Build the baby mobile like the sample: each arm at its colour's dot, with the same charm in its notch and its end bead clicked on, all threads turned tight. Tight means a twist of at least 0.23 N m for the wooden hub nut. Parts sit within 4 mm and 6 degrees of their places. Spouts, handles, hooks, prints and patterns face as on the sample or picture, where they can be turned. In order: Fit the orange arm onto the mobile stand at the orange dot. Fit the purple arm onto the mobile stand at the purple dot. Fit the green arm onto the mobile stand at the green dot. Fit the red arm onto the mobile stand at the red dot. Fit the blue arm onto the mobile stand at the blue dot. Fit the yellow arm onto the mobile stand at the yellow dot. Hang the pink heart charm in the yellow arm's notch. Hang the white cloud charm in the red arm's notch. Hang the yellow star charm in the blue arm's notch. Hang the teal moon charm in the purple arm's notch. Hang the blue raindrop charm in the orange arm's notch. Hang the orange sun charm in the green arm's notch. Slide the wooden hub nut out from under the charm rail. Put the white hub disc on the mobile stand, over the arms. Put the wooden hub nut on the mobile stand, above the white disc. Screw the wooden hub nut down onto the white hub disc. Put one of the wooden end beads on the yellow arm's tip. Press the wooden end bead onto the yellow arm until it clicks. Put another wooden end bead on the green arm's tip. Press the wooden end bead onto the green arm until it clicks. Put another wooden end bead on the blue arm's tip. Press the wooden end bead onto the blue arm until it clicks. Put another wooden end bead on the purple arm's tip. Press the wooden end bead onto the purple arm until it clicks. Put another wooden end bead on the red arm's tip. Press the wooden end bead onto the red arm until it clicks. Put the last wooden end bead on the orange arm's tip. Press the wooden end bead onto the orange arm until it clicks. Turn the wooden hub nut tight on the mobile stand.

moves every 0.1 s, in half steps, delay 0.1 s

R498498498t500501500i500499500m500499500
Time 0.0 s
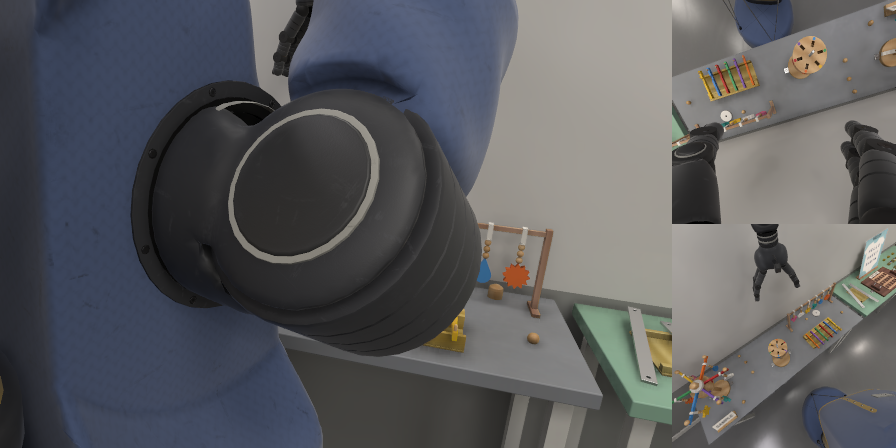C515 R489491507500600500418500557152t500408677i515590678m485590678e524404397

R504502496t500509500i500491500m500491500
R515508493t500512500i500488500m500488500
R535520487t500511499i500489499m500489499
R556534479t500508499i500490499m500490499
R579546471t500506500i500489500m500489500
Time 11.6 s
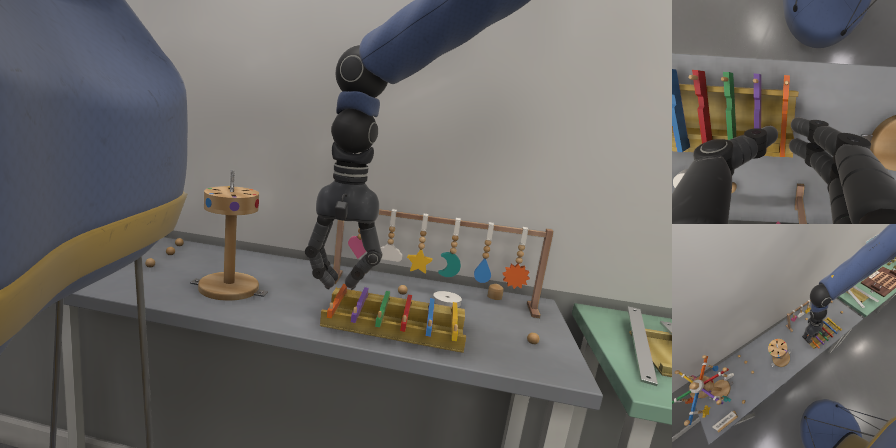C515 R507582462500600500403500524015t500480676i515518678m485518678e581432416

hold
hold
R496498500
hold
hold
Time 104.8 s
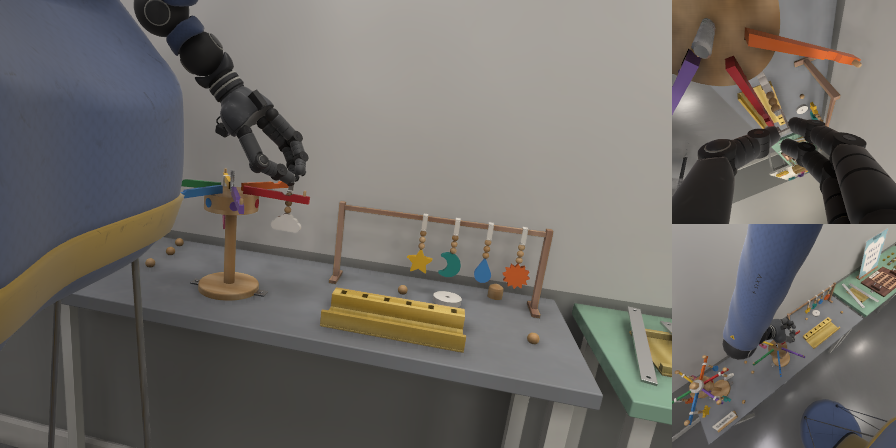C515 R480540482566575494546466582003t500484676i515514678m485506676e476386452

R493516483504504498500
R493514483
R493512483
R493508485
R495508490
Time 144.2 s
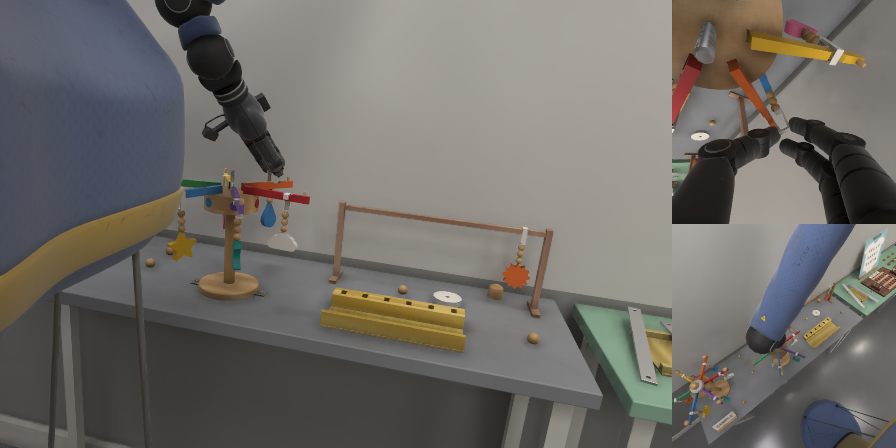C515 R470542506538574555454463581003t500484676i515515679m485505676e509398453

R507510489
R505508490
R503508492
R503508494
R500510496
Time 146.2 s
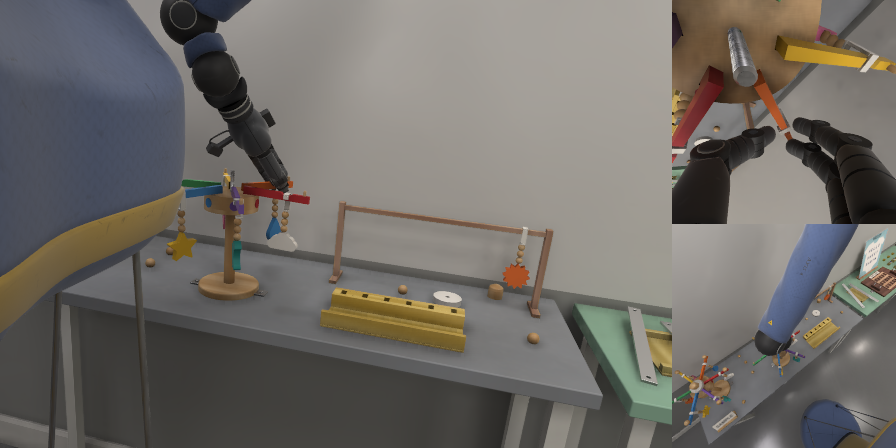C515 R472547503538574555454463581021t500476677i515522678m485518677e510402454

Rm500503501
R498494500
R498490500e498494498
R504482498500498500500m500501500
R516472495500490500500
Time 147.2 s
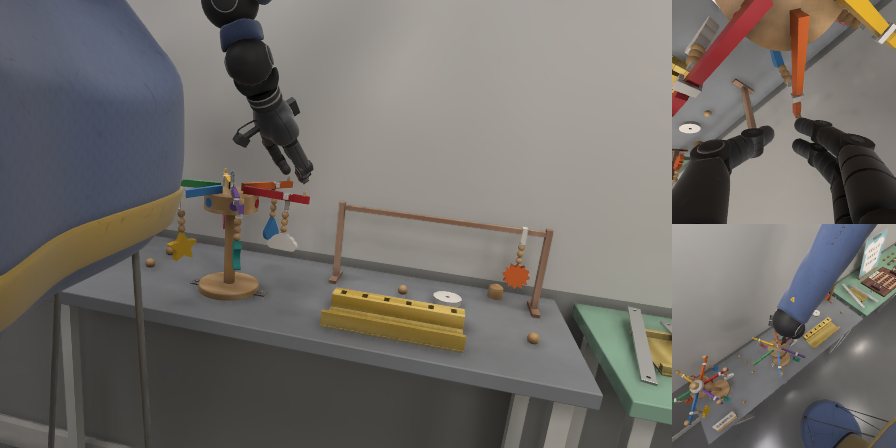C515 R485540502527574562438464570024t500476677i515523678m485522678e536392439

R557492491500472500500e648518410
R555492491500472500500e647526400
R557492491500472500500e644532390
R559492489500472500500e641538380
R559492491502470502500e629540375
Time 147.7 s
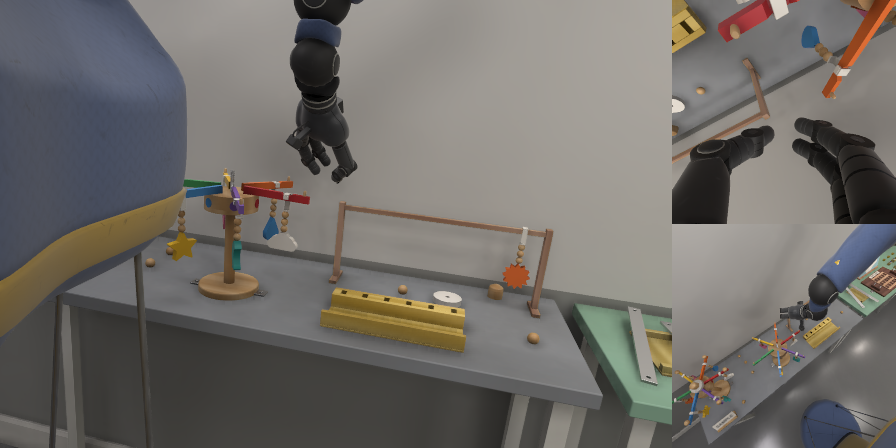C515 R501539500511574566423464552024t500476677i515523678m485522678e571397414

R561492491502470502500e617544374
R561490491502470500500e603546374
R565492490500468500500e593548372
R571492490500464500500e586550367
R577490491502462500500e578554368
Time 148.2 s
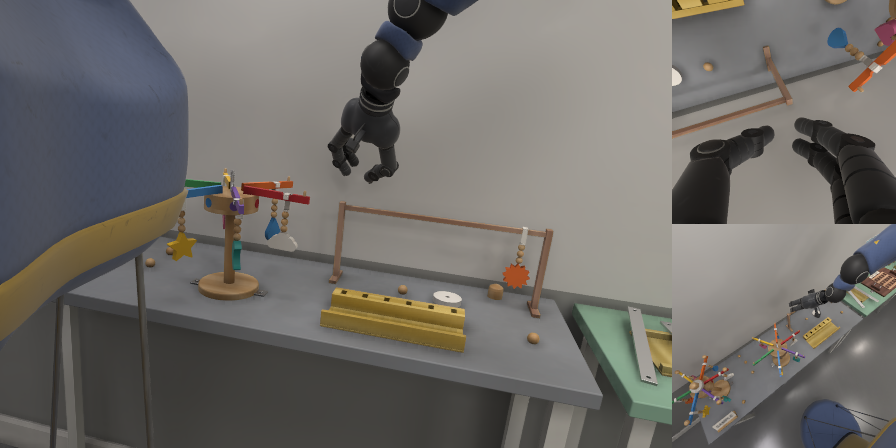C515 R515538498495574567412464532024t500476677i515523678m485522678e592404389

R585494489502460500500e567562373
R597498488502454500500e557564378
R607500489502448500500e548574388
R619506488502442500500e540590405
R630512487500438498500e530590436
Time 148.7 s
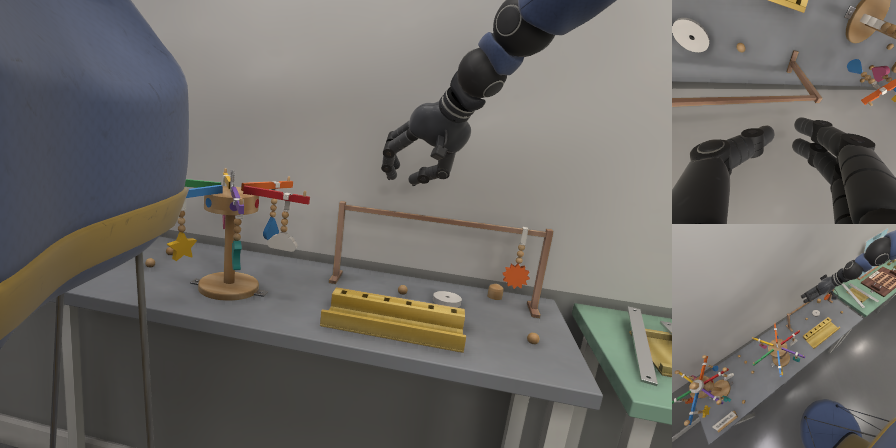C515 R539537495469573561407464495024t500476677i515523678m485522678e608419357

R634514485500438498500e516576477
R632516487500438498500e504554520
R628518487500438500500e490532567
R623518489500438500500e479502607
R611516490500444498500e467490630
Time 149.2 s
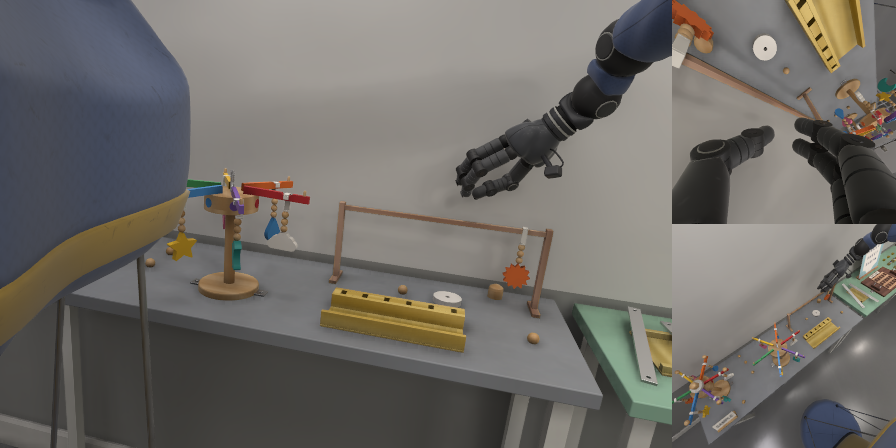C515 R574542491441572536424465445024t500476677i515523678m485522678e612436354

R595514492500450498500e457496645
R569514494500462498500e454504633
R544514498498474498500e456506615
R520514498498486496500e465510577
R502512500e478516546
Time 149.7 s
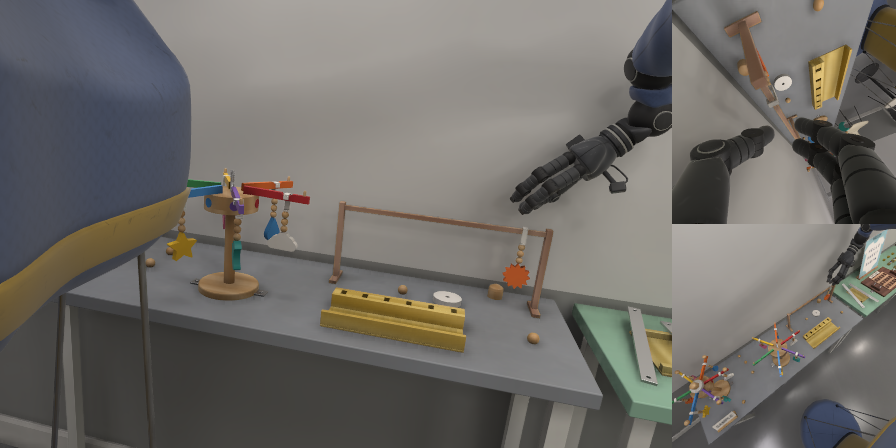C515 R599547488430571511452465419024t500476677i515523678m485522678e602436383

R494508499498498498500e487516531
R494506497e492518525
R496502500
hold
hold
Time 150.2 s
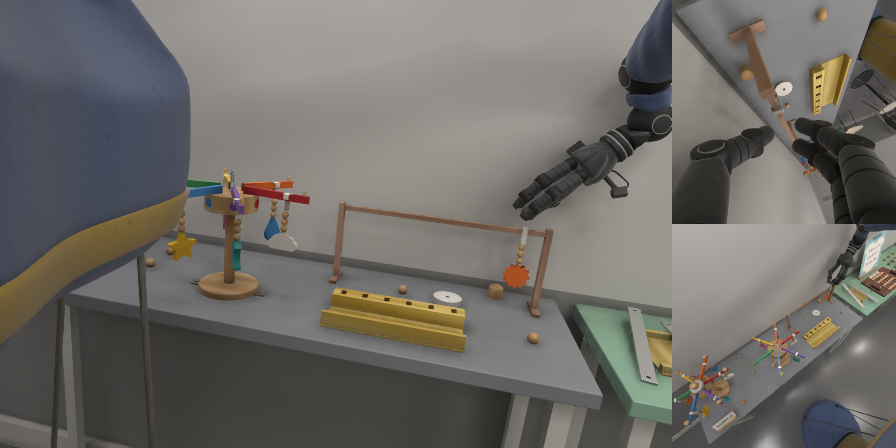C515 R599549488431572510453465419024t500476677i515523678m485522678e601438386

hold
hold
hold
R496500498
R496506498e492522519
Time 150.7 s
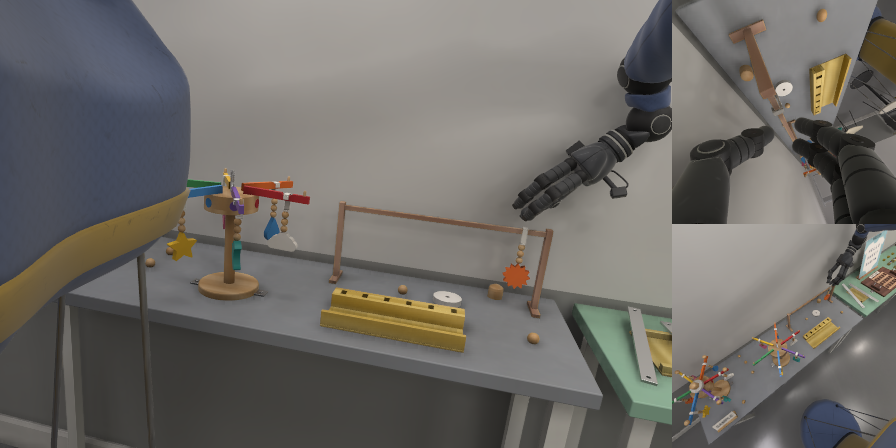C515 R599549488431572509453465419024t500476677i515523678m485522678e601438386

R496516498e492532521
R498524498e492534523
R498526498
R498522498t500505500i500495500m500496500
R496516498t500506500m500495500
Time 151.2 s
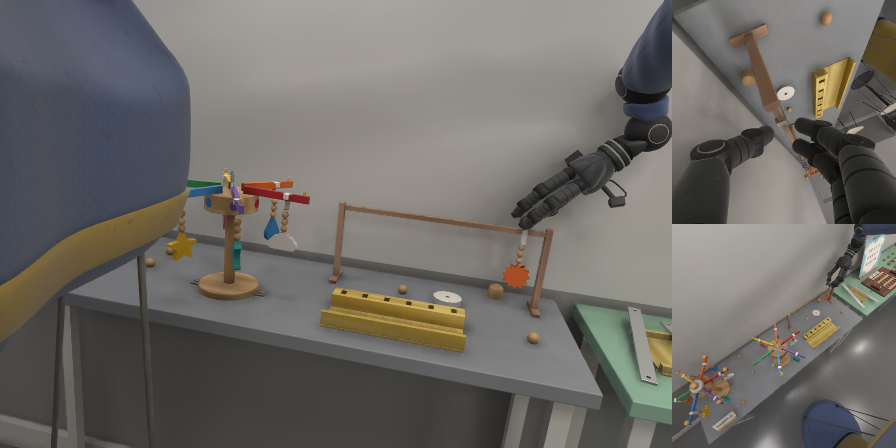C515 R599555488431572509453465419024t500476677i515523678m485522678e601443388

R496508498t500506500i500494500m500495500
R496502498t500506500i500494500m500495500
Rt500506500i500494500m500495500
Rt500503500i500498500m500495500
Rt500500499i500499499m500495500
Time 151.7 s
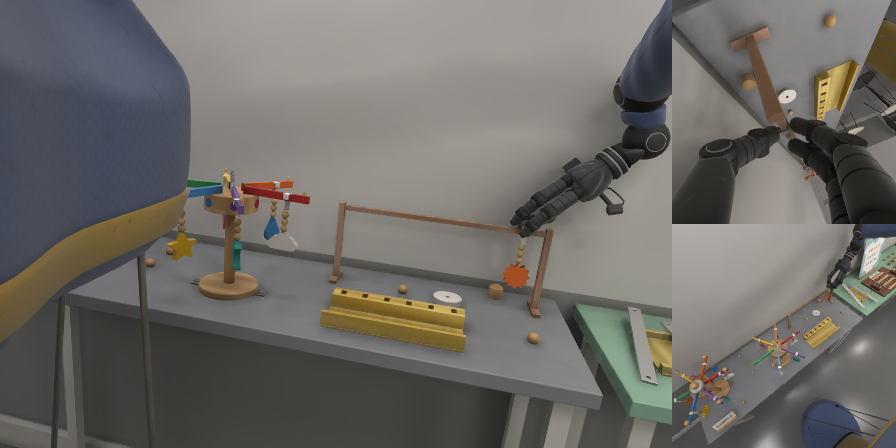C515 R599557488431572509453465419009t500484677i515516679m485515678e601444388

Rm500495500
Rm500494500
Rt500503499i500497499m500499499
Rt500507498i500495498m500498498
Rt500509497i500493498m500497498
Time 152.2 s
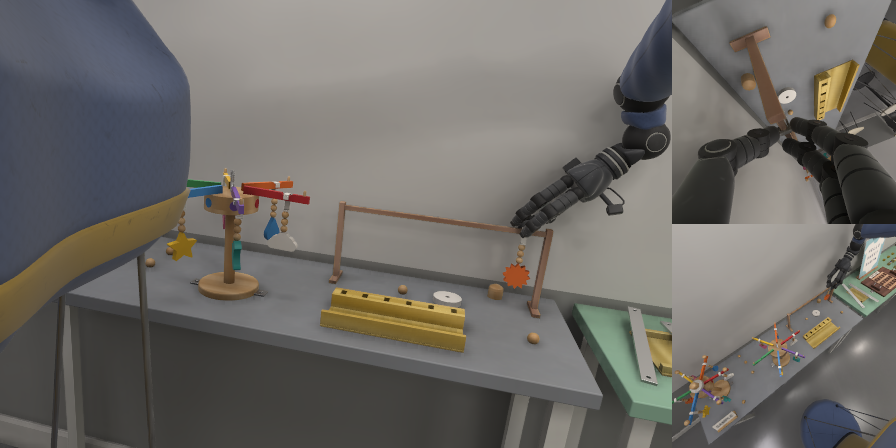C515 R599557488431572509453465419006t500483677i515516678m485508678e601444388

R496494498t500508497i500492497
R496490498m500498499
R496486496i500491497
R496482496
R495480492
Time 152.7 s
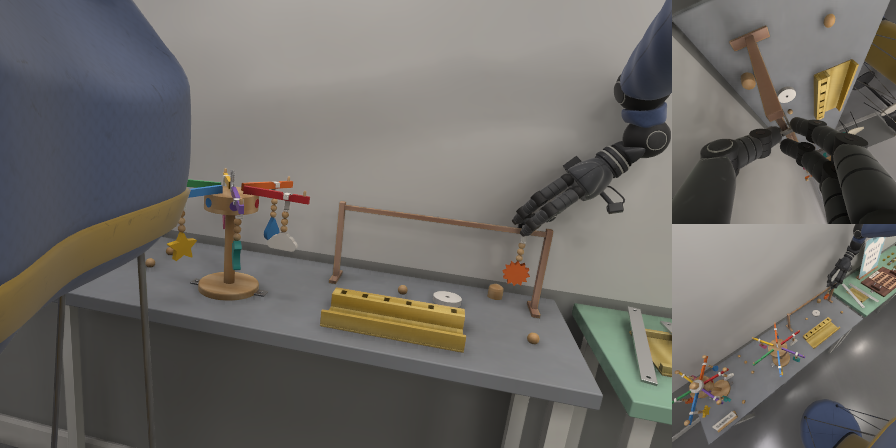C515 R599556488431572509453465419002t500486676i515516678m485506676e601444387

R493478487
R489474483
R484470479
R466462479
R443454481
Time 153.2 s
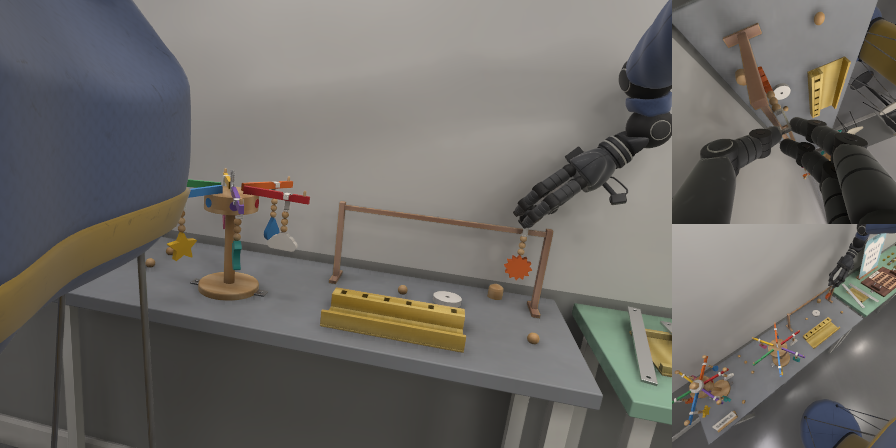C515 R597551485431572510453465419002t500486676i515516678m485506676e604441381

R417452487
R396448495
R384448500500498500500
R379448502e506496478
R377448501e503492484
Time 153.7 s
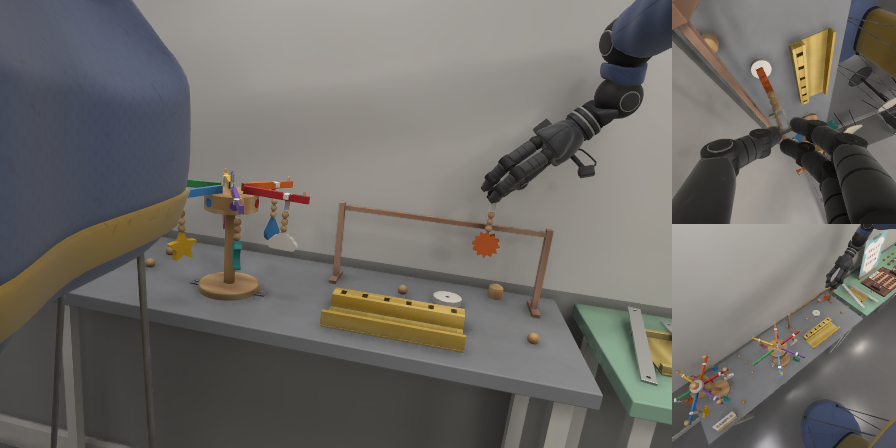C515 R572538483432573509453466419002t500486676i515516679m485506676e609438366

R375448501
R376448499
R375448501500498500500
R377450501
R375450501e494490518
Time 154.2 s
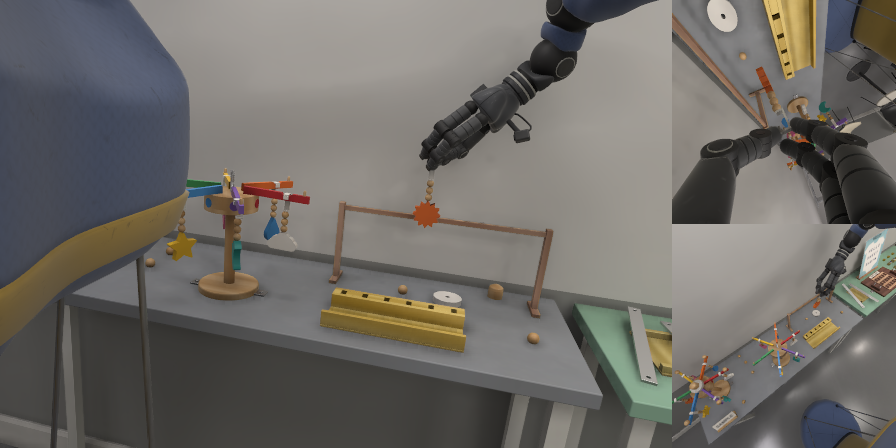C515 R540525484432573509453466418002t500486676i515516679m485506676e609437365

R374452497
R374454495
R374458495
R374460495498498500500e486492543
R372460495e482488551
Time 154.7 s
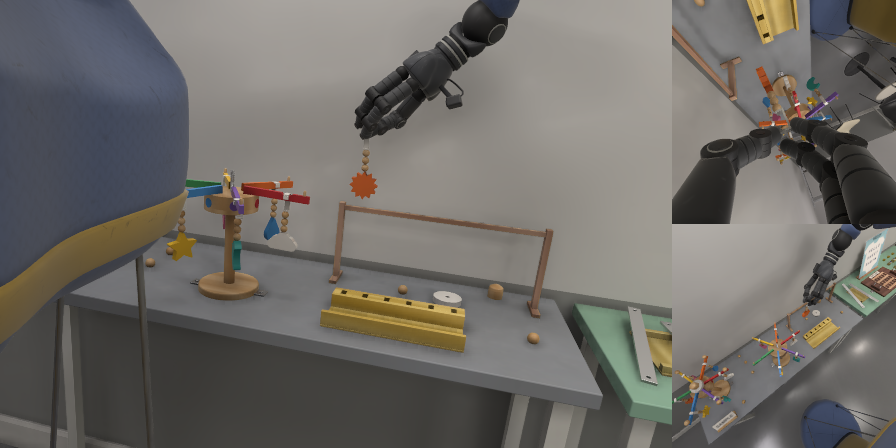C515 R511515483433573509453466418002t500486676i515516679m485506676e607435370

R372460495e480488550
R372462493e480492550
R374464493e473488556
R374474493500498500500
R372486495
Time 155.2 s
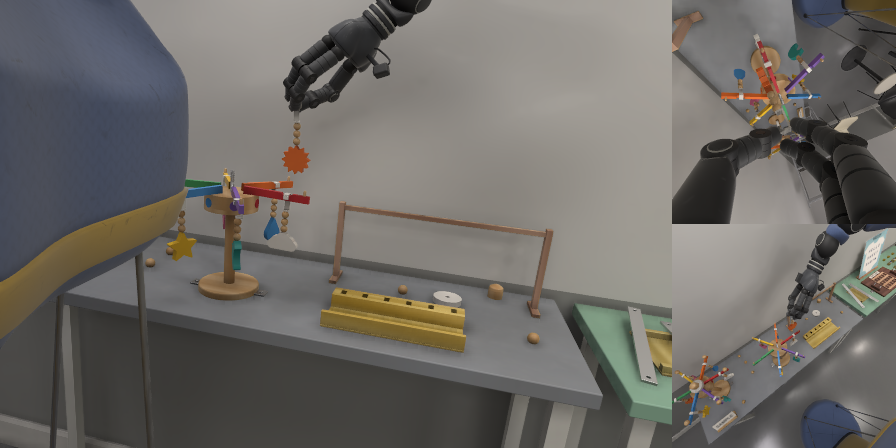C515 R478505482433574507453466418002t500486676i515516679m485506676e601431385

R370502495
R372514495e457510577
R378528496e453516578
R388540500e451522576
R403562504
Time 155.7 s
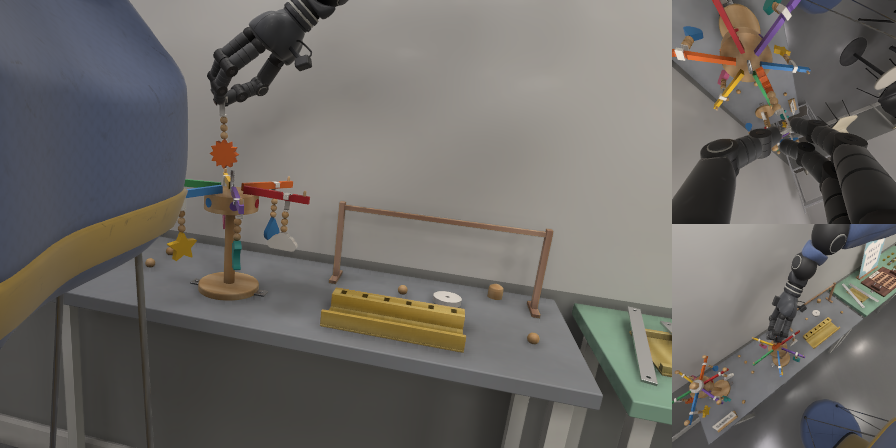C515 R445507481433574506454466418002t500486676i515516679m485506676e588431407

R421580507
R445594513500500500500
R460598517e466560541
R473584516502500500500e477548528
R483564515e486536519
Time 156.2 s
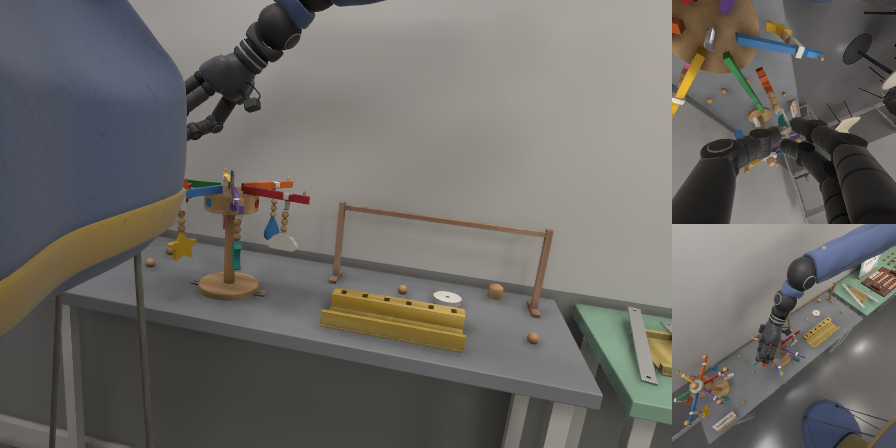C515 R426528483433574505455465418002t500486676i515516679m485506676e576443424

R493540509e493526507
R499520508e499514506
R500512502500500498500e502512502
R500502504e500508500
Re504502500
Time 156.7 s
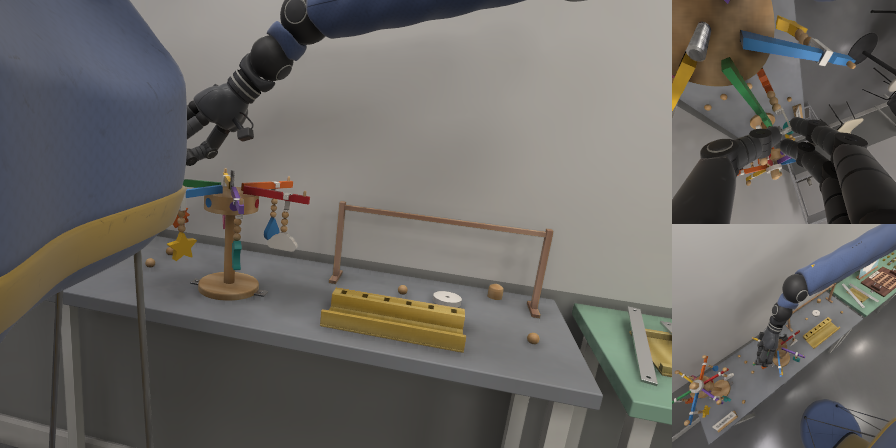C515 R424538486433574506455466418002t500486676i515516679m485506676e573448427

hold
R496498498
hold
Rt500505498i500490496
hold
